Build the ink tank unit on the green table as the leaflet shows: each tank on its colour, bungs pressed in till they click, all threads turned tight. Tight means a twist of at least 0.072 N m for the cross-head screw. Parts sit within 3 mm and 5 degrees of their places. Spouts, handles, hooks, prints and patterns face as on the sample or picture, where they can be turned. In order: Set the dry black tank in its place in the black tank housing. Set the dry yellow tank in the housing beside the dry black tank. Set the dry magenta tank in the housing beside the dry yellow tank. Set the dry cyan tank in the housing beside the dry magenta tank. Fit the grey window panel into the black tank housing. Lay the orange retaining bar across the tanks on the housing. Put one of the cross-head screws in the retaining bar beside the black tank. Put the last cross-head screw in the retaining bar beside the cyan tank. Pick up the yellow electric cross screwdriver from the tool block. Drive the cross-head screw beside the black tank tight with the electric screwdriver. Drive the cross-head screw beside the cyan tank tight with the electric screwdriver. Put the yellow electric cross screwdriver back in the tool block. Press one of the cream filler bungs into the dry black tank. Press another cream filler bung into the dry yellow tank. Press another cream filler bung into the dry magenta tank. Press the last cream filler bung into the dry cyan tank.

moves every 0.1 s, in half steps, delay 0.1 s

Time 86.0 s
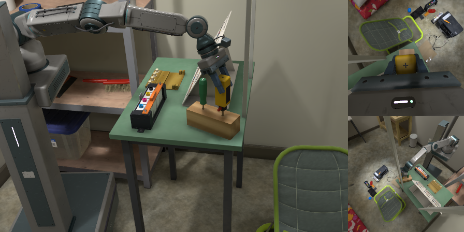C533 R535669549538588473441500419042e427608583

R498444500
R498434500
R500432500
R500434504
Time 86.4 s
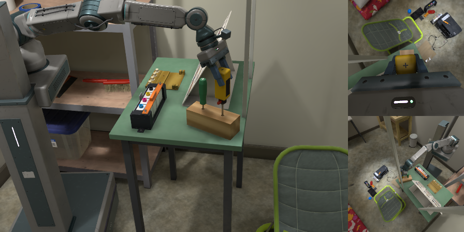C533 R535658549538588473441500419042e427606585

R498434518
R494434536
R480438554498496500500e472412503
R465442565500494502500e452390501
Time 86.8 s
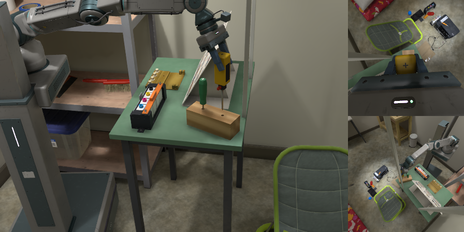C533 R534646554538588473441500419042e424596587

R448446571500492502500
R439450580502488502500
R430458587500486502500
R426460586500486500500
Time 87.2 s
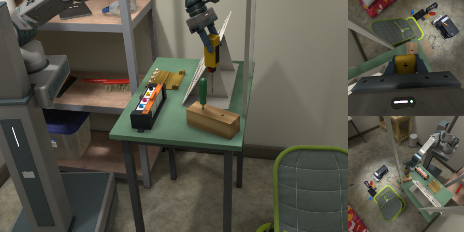C533 R522635571539589475448499415042e411573587

R424468586500484500500
R422474586502484502500
R420480584502484502500
R420484586500482500500
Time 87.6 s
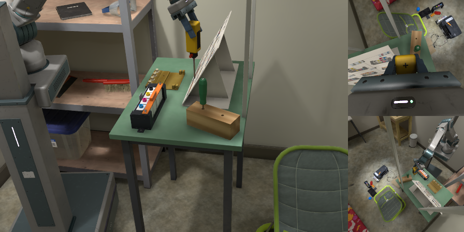C533 R506629588542589480457500410042e396556591

R418494584500482500500
R417504581500484502500
R419518580500484502500
R421532576500486500500
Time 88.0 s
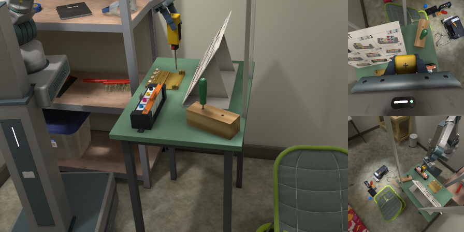C533 R491629602544589484467499406042e383546597

R431552563500488500500
R447568544500490500500
R467568525500492500500
R485556512500494500500
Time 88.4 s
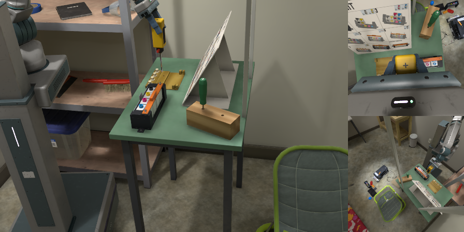C533 R479641614545588487475499403042e380543601

R493532505
R498514502500498502500
hold
hold
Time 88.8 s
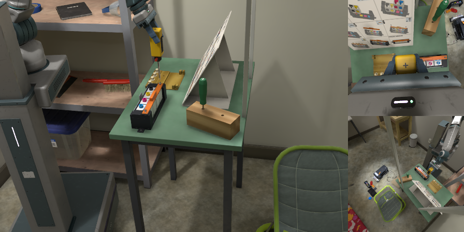C533 R477647615545589488477499403042e382544601

hold
R498504500
R498510498
R498516498502500500500
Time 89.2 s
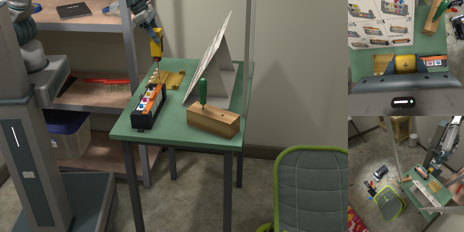C533 R477648614545588488477499403042e382544601

R500514500
R500512500
R500510500
R500508500
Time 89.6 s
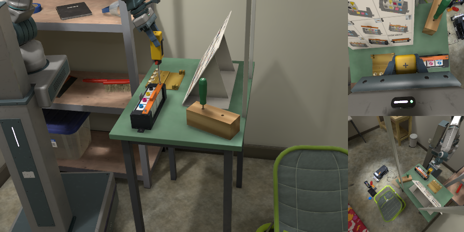C533 R478651614545589489477500403042e384545601

R500510500
R500512500
hold
hold
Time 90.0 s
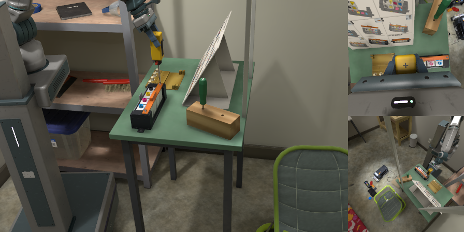C533 R477651614545588489477500403042e384545601

hold
hold
R500512498
hold
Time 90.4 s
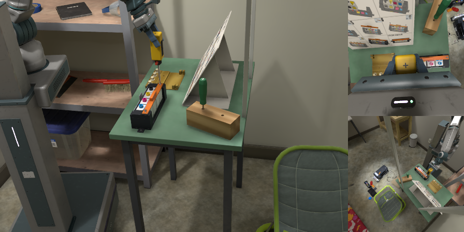C533 R477651614545588489477500403042e384545601

R500512498
hold
R500512500
hold
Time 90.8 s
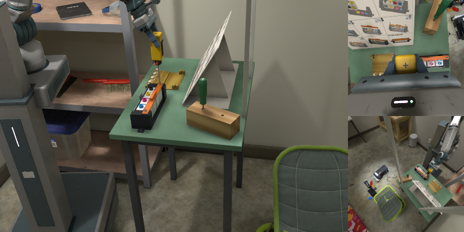C533 R477651614545588489477500403042e384545601

hold
R500512498
hold
R500512498
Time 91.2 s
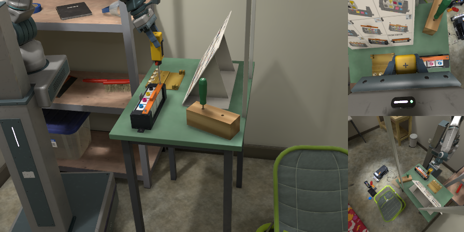C533 R477651614545588489477500403042e384545601

hold
R500512500
hold
R500512498
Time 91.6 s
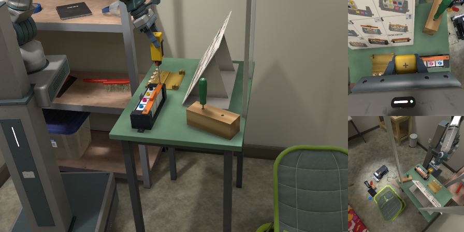C533 R477651614545588489477499403042e384545601

R500512498
hold
hold
R500512500
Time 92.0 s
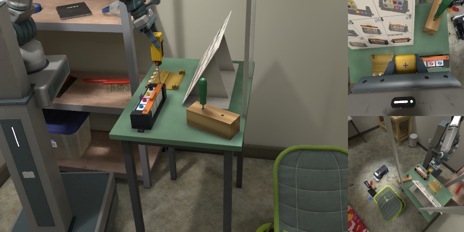C533 R477652614545588489477500403042e384545601

hold
R500512498
R500512498
hold
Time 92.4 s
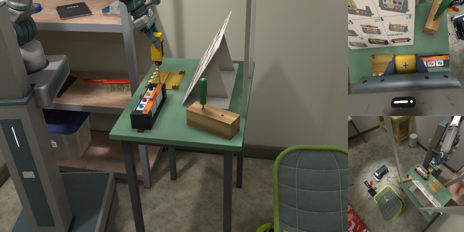C533 R477652614545588489477500403042e385546601

hold
hold
hold
hold
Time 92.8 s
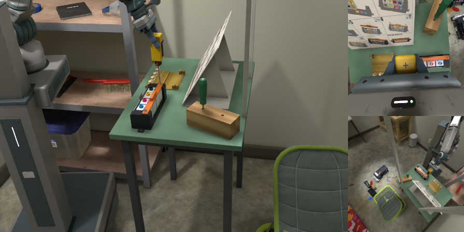C533 R477652614545588489477500403042e385546601

hold
hold
hold
hold
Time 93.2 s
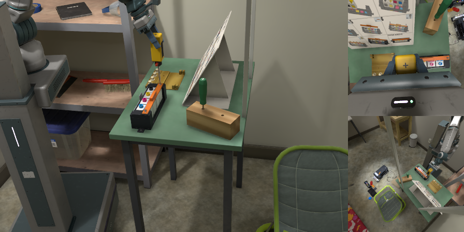C533 R478652614546588490479500402042e385546601

hold
hold
hold
hold
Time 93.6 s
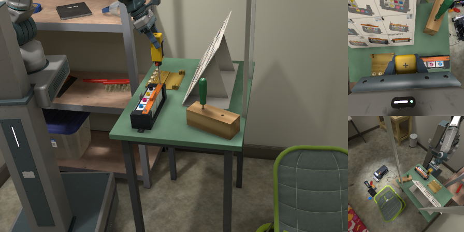C533 R478652614546588490479500402042e385546601

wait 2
R498502500500502500500
R498498500500500500500
R498496500
hold
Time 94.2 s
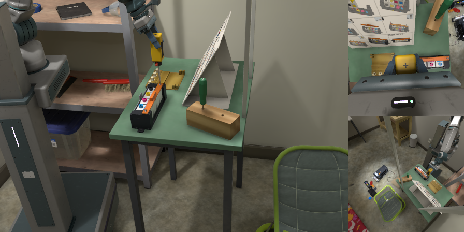C533 R477652614546588490479500402042e384545601

hold
R498480500
R496462496
R493442475
R484444448
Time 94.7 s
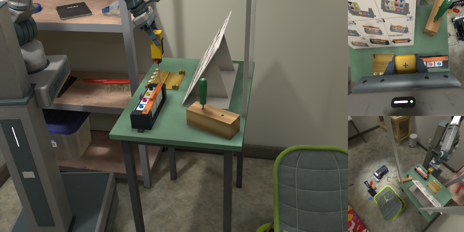C533 R476645611546588490479500402042e380544600

R481458419
R477470401
R472484390
R472492388
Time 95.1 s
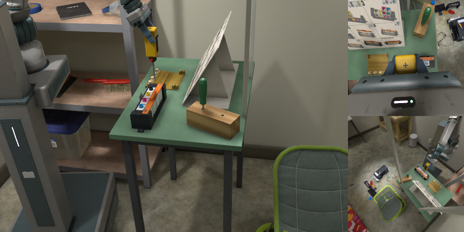C533 R472639591546588490479500402042e371542593

R472502388e470504459
R474506390e471512449
R475516399e477520437
R476526409
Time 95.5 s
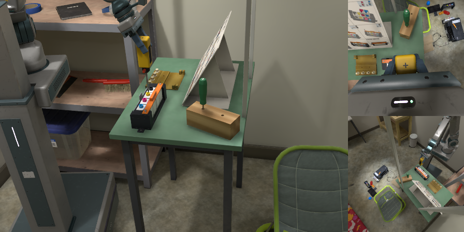C533 R467641572545589490479500402042e365544582

R483530438
R492528467
R497518490
hold
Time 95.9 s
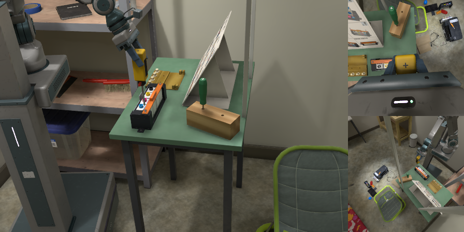C533 R465647563546588490479500402042e365547576

hold
hold
R500506500
R500512500
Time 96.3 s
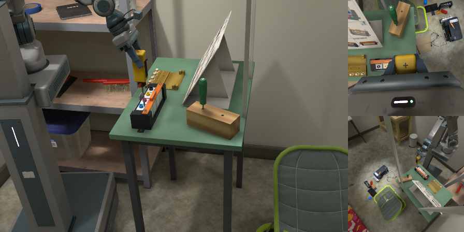C533 R465648563545589490479500402042e365547576

R498516500
R500512500
R500512500
R500510500
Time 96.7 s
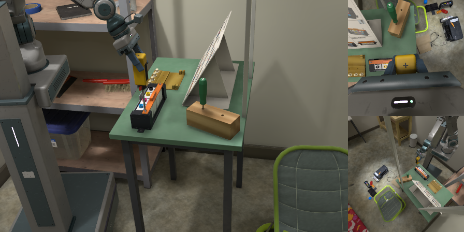C533 R465651563546588490479500402042e367548575

R500510500
R500510500
hold
hold
